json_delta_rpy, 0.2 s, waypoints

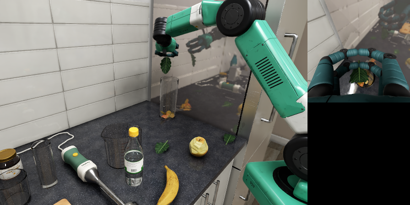R 314 -665 359, -26 -85 -46, -96 29 -1, 0, tips 18 -8 130, 18 5 130, -18 8 131, -18 -7 131. Camera 509 337 507, -12 -91 -39, -99 12 3

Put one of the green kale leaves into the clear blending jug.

{"arm": {"position": {"x": -23.8, "y": -8.8, "z": -0.1}, "rotation": {"roll": 2.0, "pitch": -0.2, "yaw": -3.5}, "thumb": {"thumb_x": 0.0, "thumb_y": 0.8, "thumb_z": -0.2}, "index": {"index_x": 0.0, "index_y": -1.6, "index_z": -1.0}, "middle": {"middle_x": 0.0, "middle_y": -2.4, "middle_z": -1.3}, "ring": {"ring_x": 0.0, "ring_y": 2.3, "ring_z": -1.3}}}
